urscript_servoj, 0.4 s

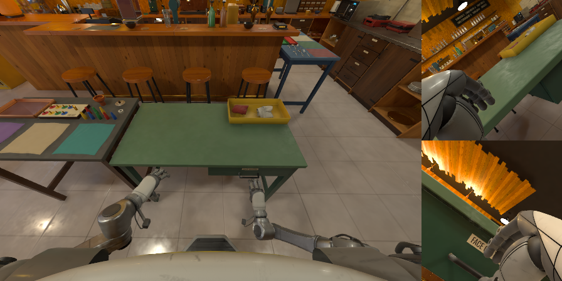R joints 6 34 -71 60 -99 -77 154, 463 -237 708, 88 0 -48, 48 1 88, 29, tips 15 28 134, 25 73 135, 7 73 135, -12 75 131. L joints -16 56 -47 128 -40 -35 76, 391 225 875, 39 -14 -91, -86 30 -41, 80, tips 11 -3 134, 25 -99 136, 6 -99 135, -11 -100 131. Torso joints 820. Base. Head 0 50. Camera 129 0 1515, 64 0 -77, 0 -100 0
servoj([0.1054, 0.5854, -1.2452, 1.0537, -1.7297, -1.3378, 2.6858]) # right
rq_move(184) # right
set_thumb([0.015, 0.028, 0.134]) # right
set_index([0.025, 0.073, 0.135]) # right
set_middle([0.007, 0.073, 0.135]) # right
set_ring([-0.012, 0.075, 0.131]) # right
servoj([-0.2715, 0.9770, -0.8138, 2.2314, -0.6945, -0.6126, 1.3318]) # left
rq_move(59) # left
set_thumb([0.011, -0.003, 0.134]) # left
set_index([0.025, -0.099, 0.136]) # left
set_middle([0.006, -0.099, 0.135]) # left
set_ring([-0.011, -0.100, 0.131]) # left
set_torso([0.820])
set_base([0.000, 0.000, 0.0000])
set_head([-0.0016, 0.8715])

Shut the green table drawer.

servoj([0.0308, 0.6855, -1.2434, 1.2801, -1.6804, -1.2908, 2.5667]) # right
rq_move(170) # right
set_thumb([0.015, 0.025, 0.134]) # right
set_index([0.025, 0.076, 0.135]) # right
set_middle([0.007, 0.076, 0.135]) # right
set_ring([-0.011, 0.077, 0.131]) # right
servoj([-0.2707, 0.9771, -0.8143, 2.2315, -0.6937, -0.6135, 1.3313]) # left
set_thumb([0.010, -0.003, 0.134]) # left
set_middle([0.006, -0.100, 0.135]) # left
set_ring([-0.011, -0.099, 0.131]) # left
